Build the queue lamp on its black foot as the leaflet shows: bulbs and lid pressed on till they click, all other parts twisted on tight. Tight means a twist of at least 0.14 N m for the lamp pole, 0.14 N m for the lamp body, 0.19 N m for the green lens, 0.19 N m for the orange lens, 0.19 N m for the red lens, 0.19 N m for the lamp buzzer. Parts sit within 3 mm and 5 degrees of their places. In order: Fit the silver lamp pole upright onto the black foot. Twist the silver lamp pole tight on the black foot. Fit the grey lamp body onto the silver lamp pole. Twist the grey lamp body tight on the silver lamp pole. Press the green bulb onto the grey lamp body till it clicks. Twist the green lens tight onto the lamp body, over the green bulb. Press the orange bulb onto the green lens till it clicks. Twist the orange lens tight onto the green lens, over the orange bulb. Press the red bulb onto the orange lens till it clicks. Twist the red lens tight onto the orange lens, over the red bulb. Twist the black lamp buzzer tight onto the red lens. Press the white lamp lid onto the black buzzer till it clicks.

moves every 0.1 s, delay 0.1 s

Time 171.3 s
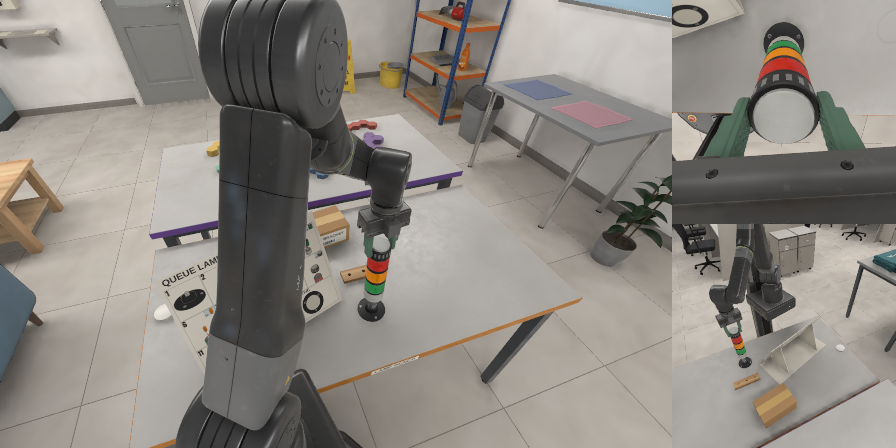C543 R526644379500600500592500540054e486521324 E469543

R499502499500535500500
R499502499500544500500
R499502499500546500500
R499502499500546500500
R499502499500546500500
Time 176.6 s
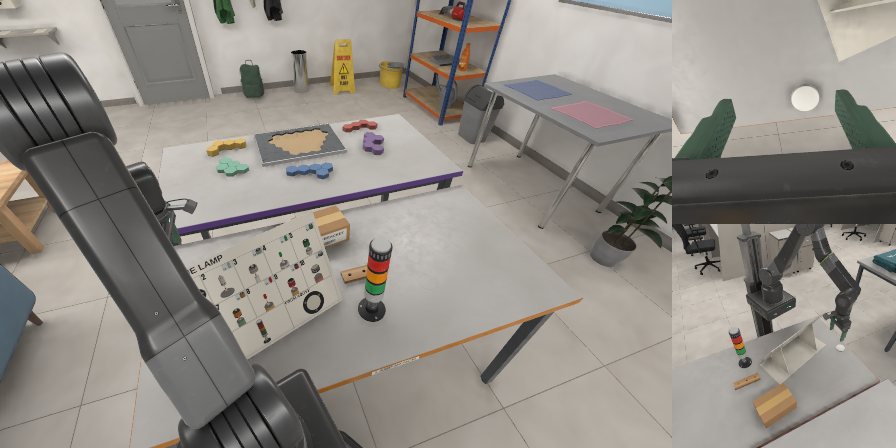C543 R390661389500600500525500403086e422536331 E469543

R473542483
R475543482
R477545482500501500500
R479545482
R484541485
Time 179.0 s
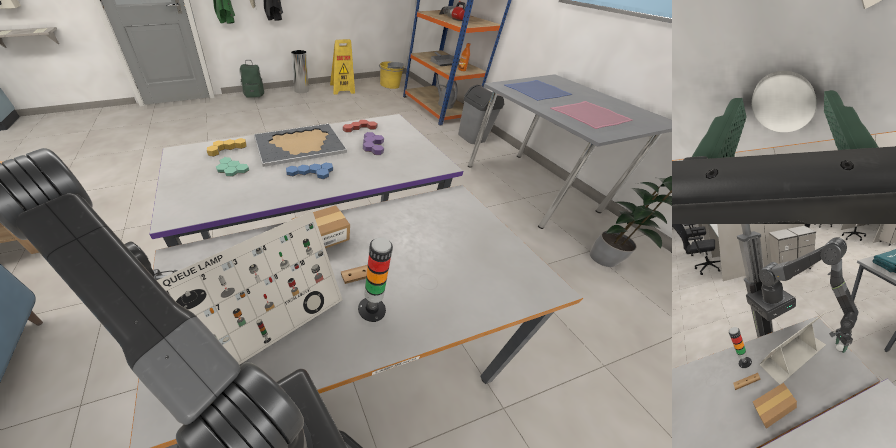C543 R371708376500600500523500403067e394568338 E469543

hold
R501499499500500500460
R501499499500500500460
R501499499500500500490
R501499500500500500490
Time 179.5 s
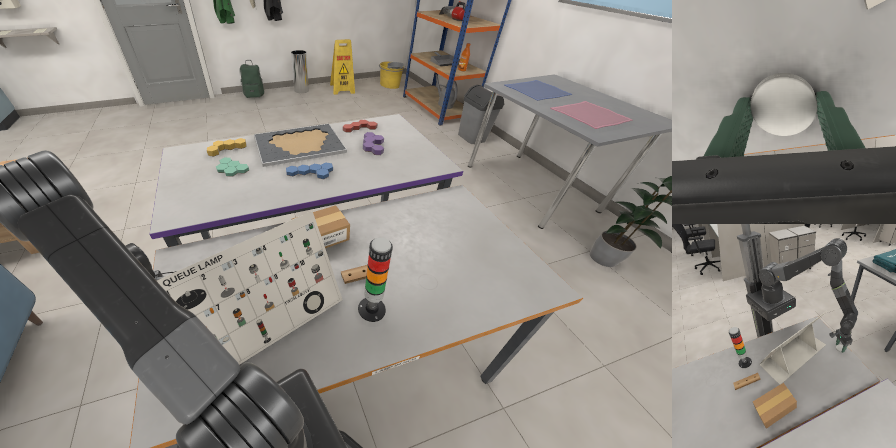C543 R371709376500600500524500403054e393569338 E469543

R500499500500500500490
hold
R501500499
hold
hold
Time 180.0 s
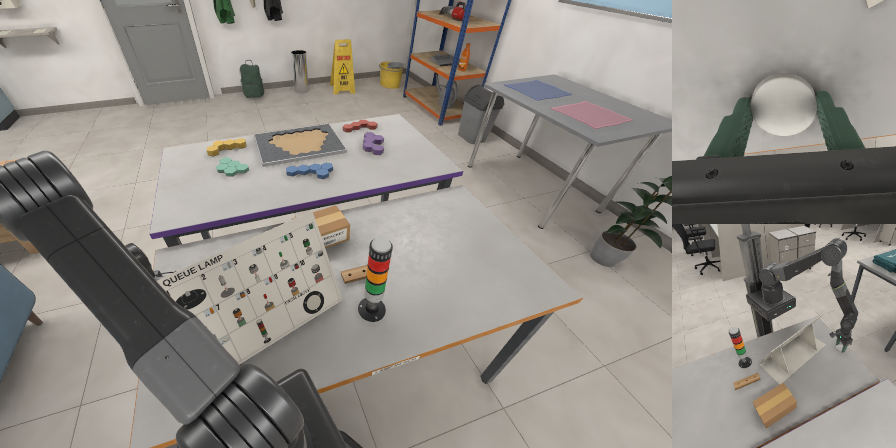C543 R371709376500600500524500403054e393569338 E469543

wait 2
R502488501
R505476503
R510464508
R516457512
R521453516
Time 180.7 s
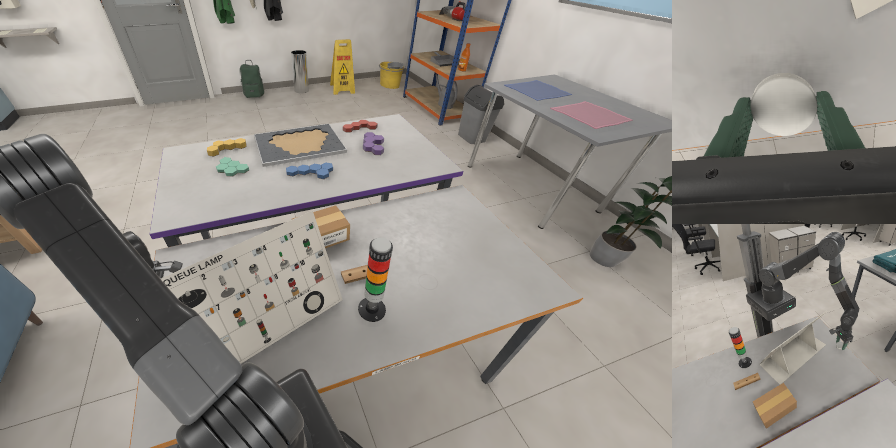C543 R374698379500600500524500403054e397562337 E469543

R523454517
R525455517500500500500
R527455517
R529455516
R531457515
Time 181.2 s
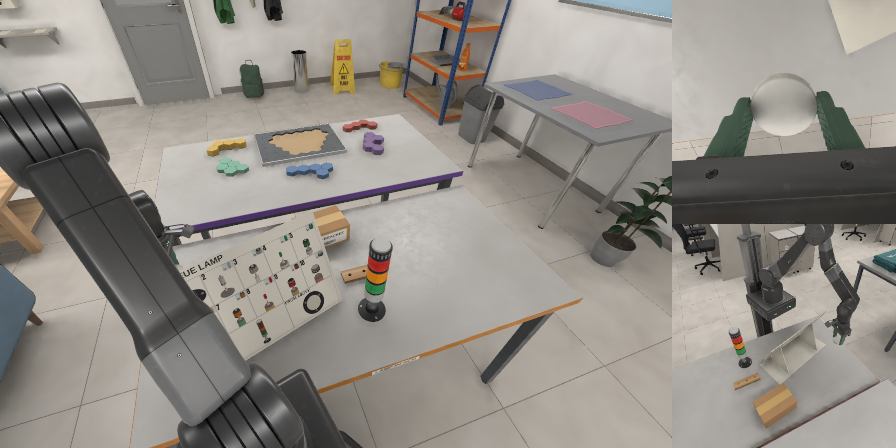C543 R387673388500600500524500403054e413545336 E469543

R532458514
R534459513
R536460511
R538462509
R540463506
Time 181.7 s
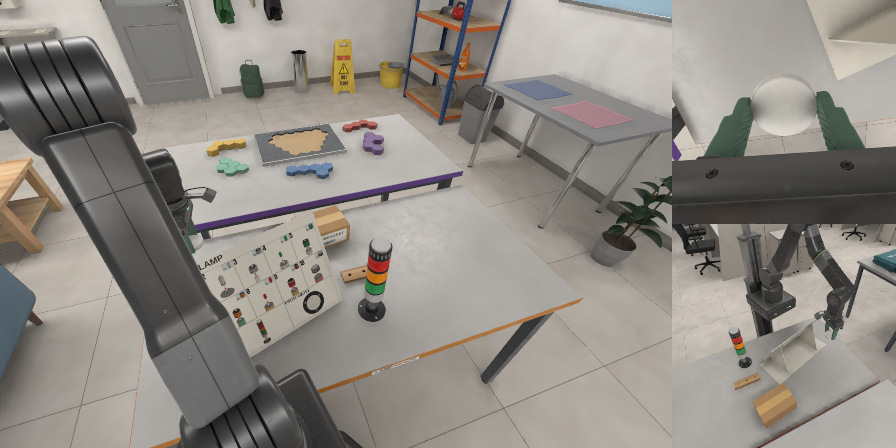C543 R405651395500600500524500403054e430532331 E469543

R542465505
R544467503
R546470501
R547472499
R548475498
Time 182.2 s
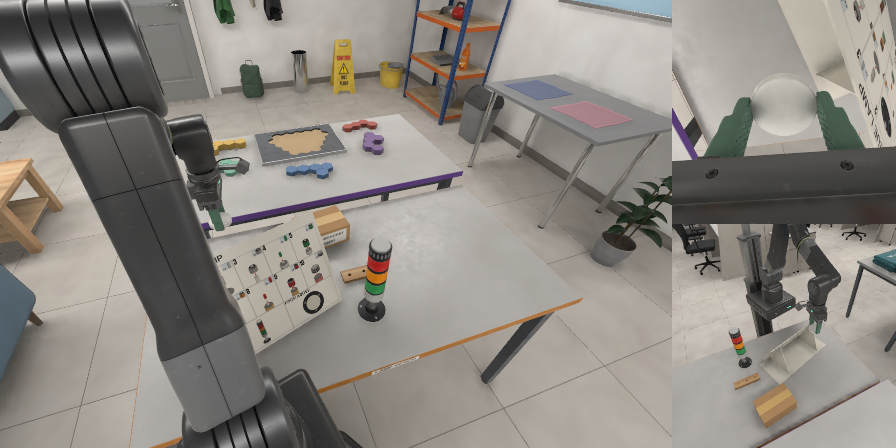C543 R428634397500600500524500403054e445523324 E469543

R550478496
R551480494
R551483492
R552486492
R553489490
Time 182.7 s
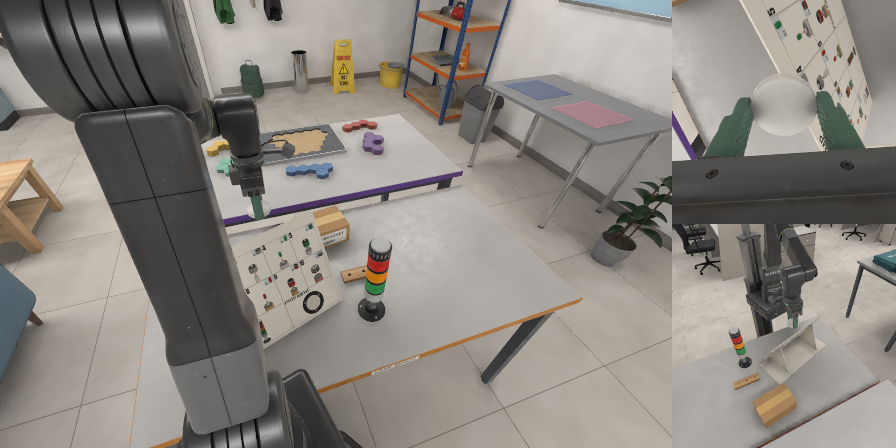C543 R455623395500600500524500403054e458517316 E469543

R553491489
R553495489
R553498489
R553500488
R552502488
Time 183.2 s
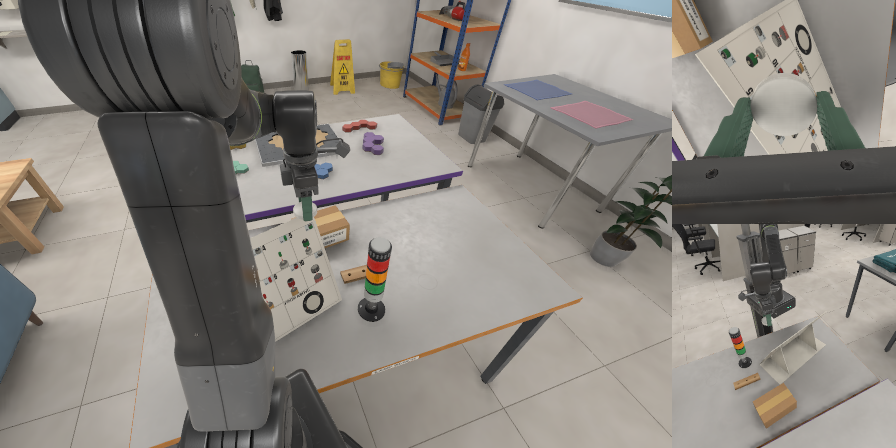C543 R484620389500600500524500403054e467515311 E469543

R552505488
R552508487
R551511487
R549513488
R543516490
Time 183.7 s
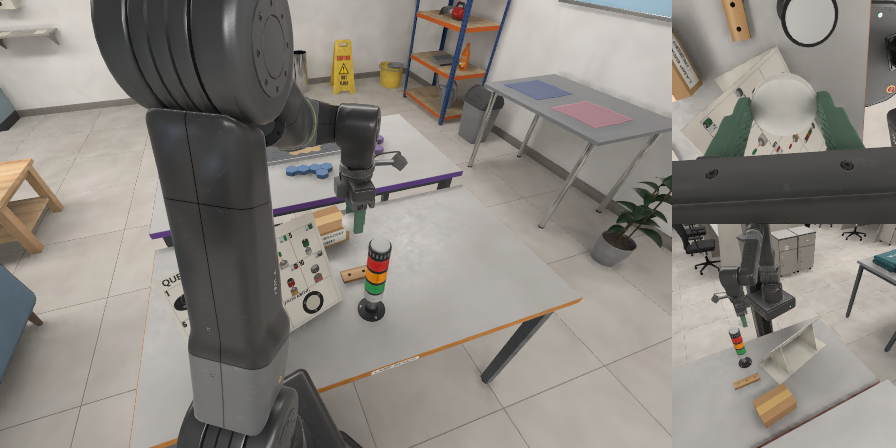C543 R512624382499600500524500403054e476515312 E469543

R535517491
R522517494
R511515496
R504509498
hold
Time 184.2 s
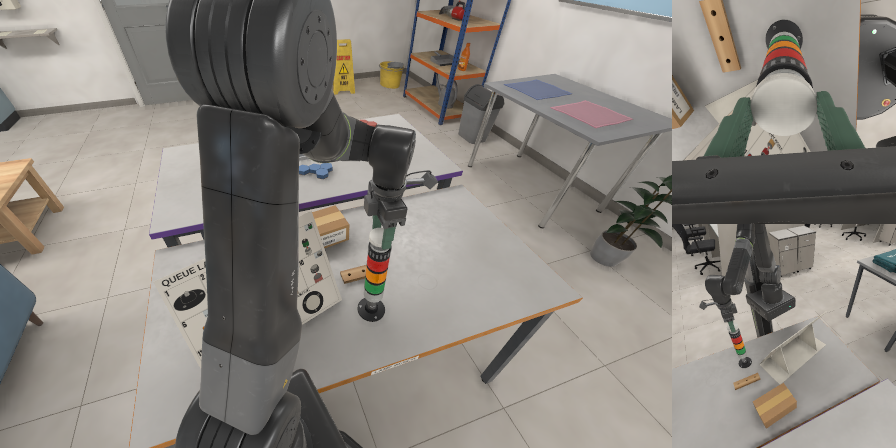C543 R526633379500600500524500403054e484518318 E469543

hold
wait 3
R498499499
hold
hold
hold
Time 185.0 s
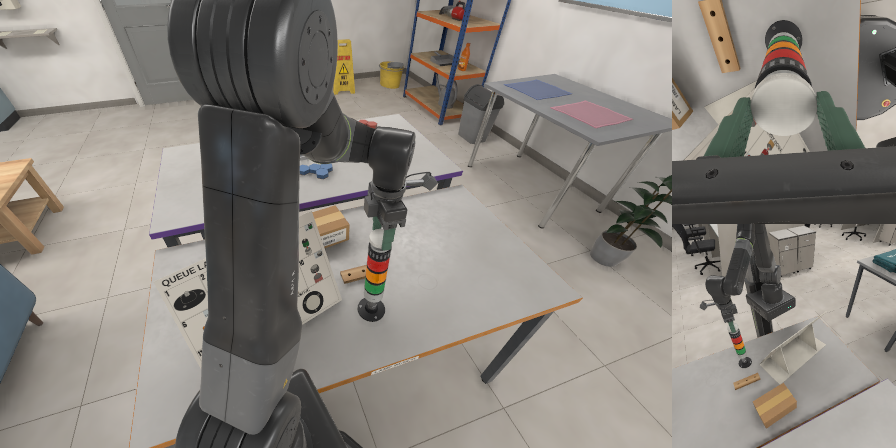C543 R526633379500600500524500403054e484518318 E469543

R499505500
R499510499
R500510499
R500505499
R499503500
R499503499
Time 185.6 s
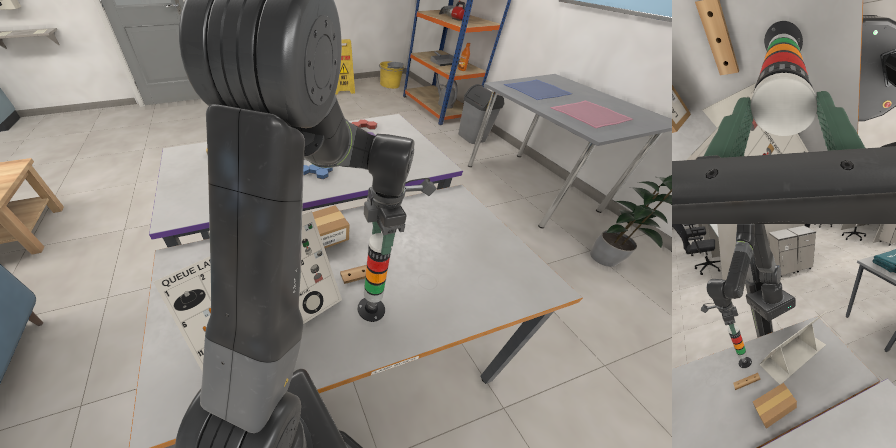C543 R526637379500600500524500403054e485519320 E469543

hold
hold
R499501499
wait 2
R499505499
R499509499
R499511499
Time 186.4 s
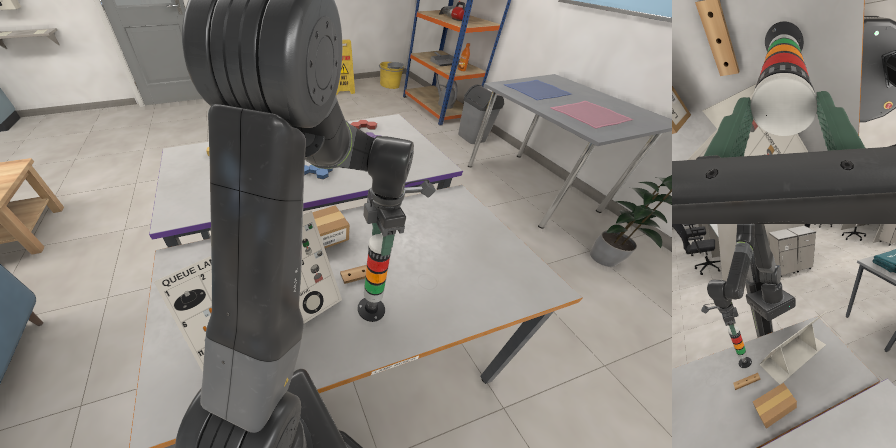C543 R526638379500600500524500403054e485520321 E469543

R499513499
R499513499
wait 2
R499507499
R499502499
R499500499
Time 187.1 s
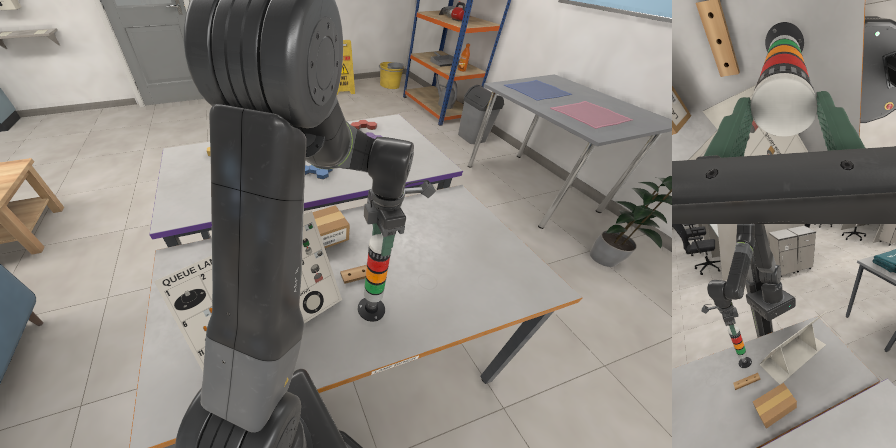C543 R526638380500600500524500403054e485520322 E469543

R499498499
hold
hold
R499498499500499500520
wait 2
R499498499
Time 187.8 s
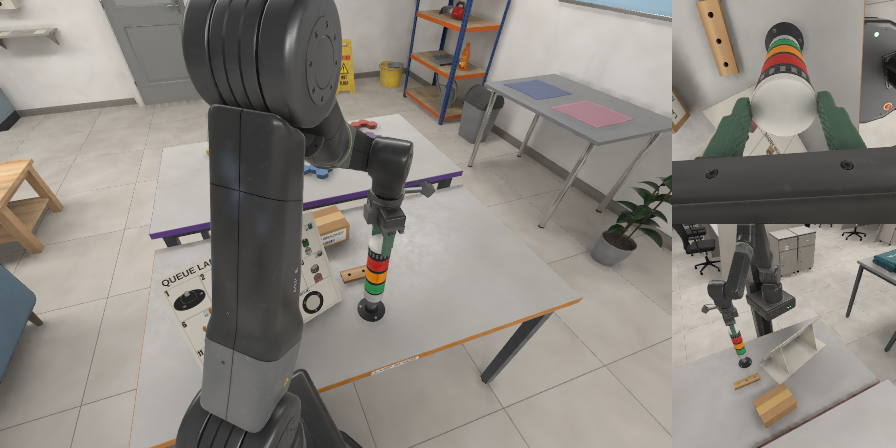C543 R526638379501600500524500403067e485520321 E469543

hold
hold
R499495499
R499487499
R497477499
R494468499
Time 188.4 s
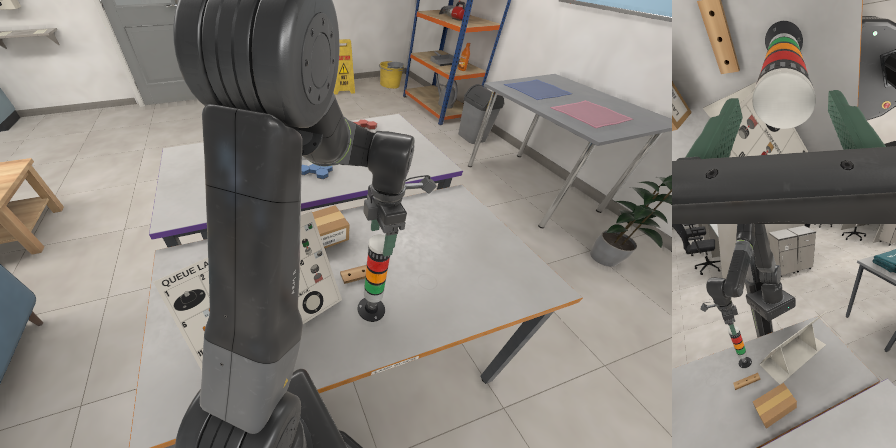C543 R526634379500600500524500403074e484519319 E469543

R483467498
R468472498
R457479499
R451487498
R454493498
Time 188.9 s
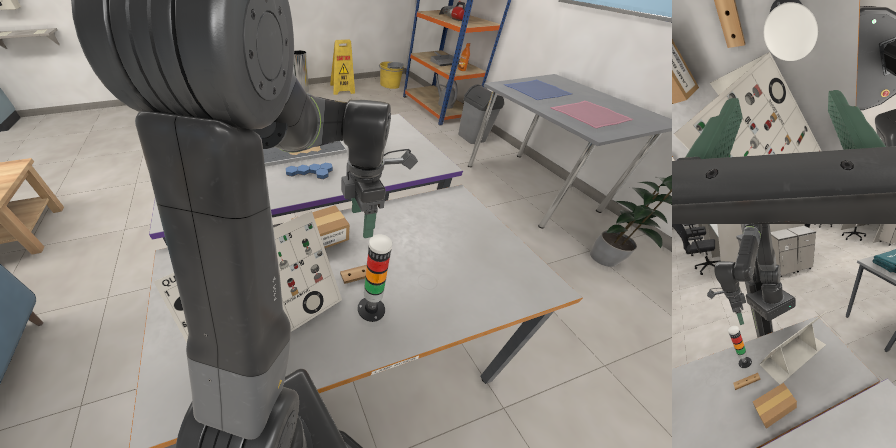C543 R511620379501600500524500403074e476514308 E469543

R462496498
R475499499
R489500499
hold
hold
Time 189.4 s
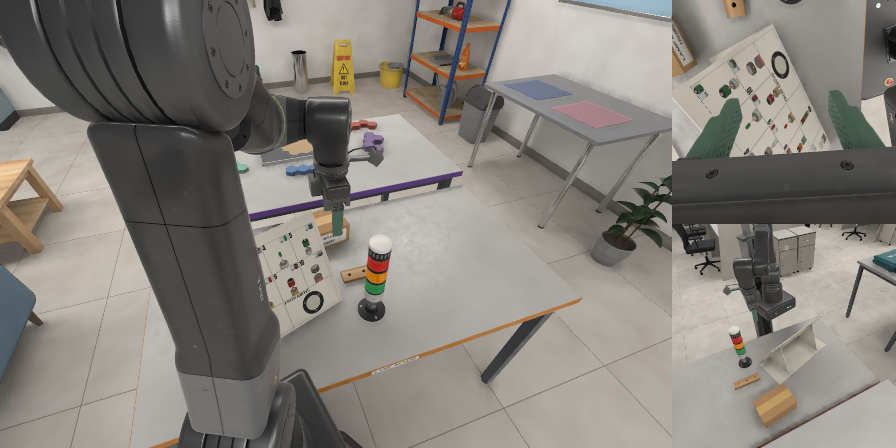C543 R497619379501600500524500403074e471513303 E469543

hold
hold
hold
hold
hold
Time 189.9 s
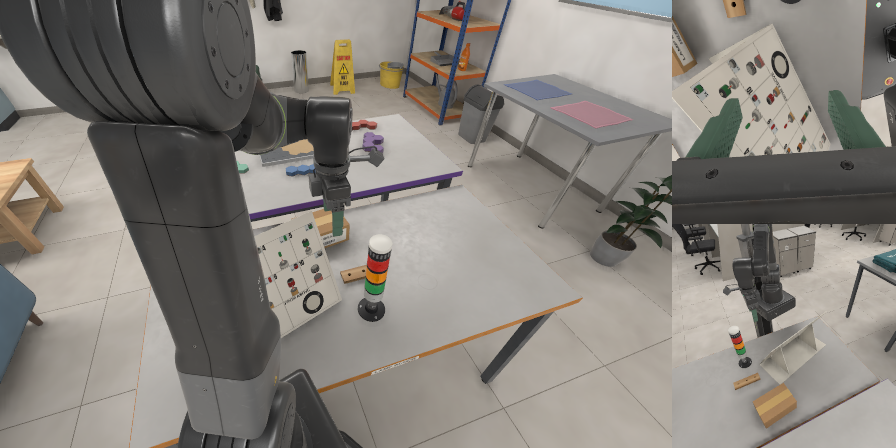C543 R497619379500600500524500403074e471513303 E469543

hold
hold
hold
hold
hold
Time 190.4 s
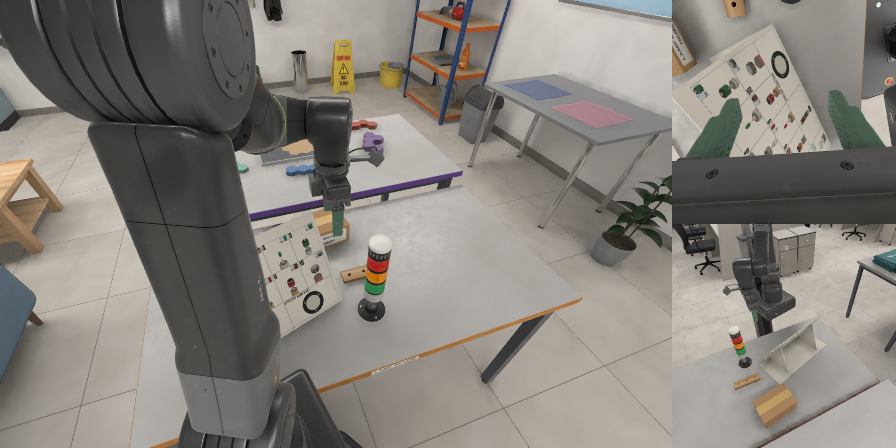C543 R497619379500600500524500403074e471513303 E469543

done
